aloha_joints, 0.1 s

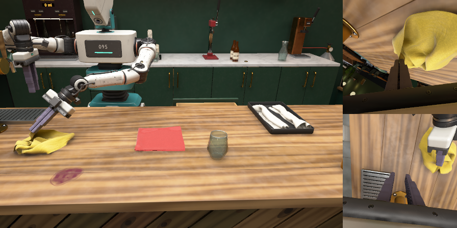R joints 105 37 -86 81 100 -105 -49, 516 -220 1111, 0 0 -100, 100 7 0, 29. L joints 74 0 -76 55 71 -40 -139, 672 -162 988, 47 -63 -62, 34 78 -53, 2. Torso joints 399. Base. Camera 1569 420 1463, -91 -2 -40, -3 100 1
[1.299, 0.007, -1.325, 0.953, 1.235, -0.702, -2.434, 0.01, 1.828, 0.650, -1.498, 1.413, 1.746, -1.827, -0.852, 0.23, 0.399, 0.000, 0.000, 0.000]

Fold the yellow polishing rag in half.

[1.332, 0.041, -1.326, 1.036, 1.177, -0.764, -2.257, 0.01, 1.828, 0.649, -1.498, 1.413, 1.746, -1.828, -0.851, 0.22, 0.399, 0.000, 0.000, 0.000]
